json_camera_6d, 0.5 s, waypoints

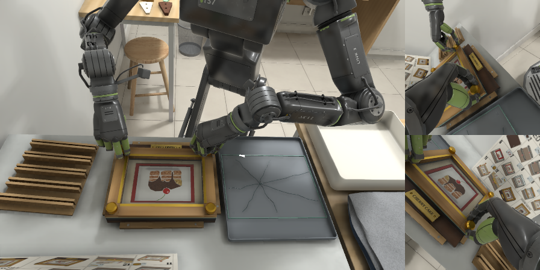R -216 34 740, -8 65 76, 30 74 -60, 17, tips 13 31 124, 23 63 125, 6 62 124, -10 40 61, -21 40 55. L 15 41 760, -9 66 75, 100 9 4, 17, tips 16 -31 124, 24 -63 125, 6 -63 125, -10 -41 61, -21 -40 55. Base. Camera 1452, 9 -66 -75
{"right": {"position": [-0.216, 0.034, 0.740], "rotation": [0.951, -0.174, 0.255, 0.297, 0.742, -0.601], "gripper": 0.017, "thumb": [0.013, 0.031, 0.124], "index": [0.023, 0.063, 0.125], "middle": [0.006, 0.062, 0.124], "ring": [-0.010, 0.040, 0.061], "little": [-0.021, 0.040, 0.055]}, "left": {"position": [0.015, 0.041, 0.760], "rotation": [0.043, -0.747, 0.664, 0.995, 0.090, 0.036], "gripper": 0.017, "thumb": [0.016, -0.031, 0.124], "index": [0.024, -0.063, 0.125], "middle": [0.006, -0.063, 0.125], "ring": [-0.010, -0.041, 0.061], "little": [-0.021, -0.040, 0.055]}, "base": [0.000, 0.000, 0.000]}

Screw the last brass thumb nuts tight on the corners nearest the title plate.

{"right": {"position": [-0.214, 0.033, 0.738], "rotation": [0.952, 0.277, -0.130, -0.293, 0.705, -0.646], "gripper": 0.018, "thumb": [0.013, 0.029, 0.124], "index": [0.024, 0.064, 0.125], "middle": [0.006, 0.064, 0.124], "ring": [-0.010, 0.040, 0.061], "little": [-0.021, 0.040, 0.055]}, "left": {"position": [0.015, 0.042, 0.758], "rotation": [0.595, -0.566, 0.571, 0.798, 0.500, -0.336], "gripper": 0.019, "thumb": [0.016, -0.029, 0.124], "index": [0.024, -0.065, 0.125], "middle": [0.006, -0.064, 0.125], "ring": [-0.010, -0.040, 0.061], "little": [-0.021, -0.040, 0.055]}, "base": [0.000, 0.000, 0.000]}
